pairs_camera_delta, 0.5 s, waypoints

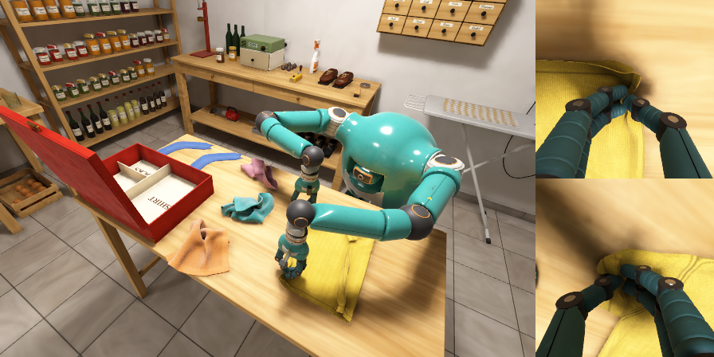R 137 110 980, -5 78 63, 100 2 6, 0, tips 0 -11 146, 12 3 147, -12 3 147. L 63 280 766, -8 82 57, -86 -35 37, 0, tips 0 6 146, 12 -5 147, -12 -5 145. Base. Camera 714, 5 -78 -63

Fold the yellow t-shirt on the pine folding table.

R: position x=+6 y=-8 z=-11 rotation rx=-0.1 ry=+1.8 rz=+1.4 grip=+1 thumb thumb_x=+0 thumb_y=+28 thumb_z=-17 index index_x=+0 index_y=-19 index_z=-11 middle middle_x=+0 middle_y=-22 middle_z=-13 | L: position x=+1 y=+0 z=-3 rotation rx=+0.0 ry=+0.1 rz=-0.2 thumb thumb_x=+0 thumb_y=-29 thumb_z=-18 index index_x=+0 index_y=+23 index_z=-13 middle middle_x=+0 middle_y=+20 middle_z=-10 | base forward=+0 left=+0 turn_left=+0.0
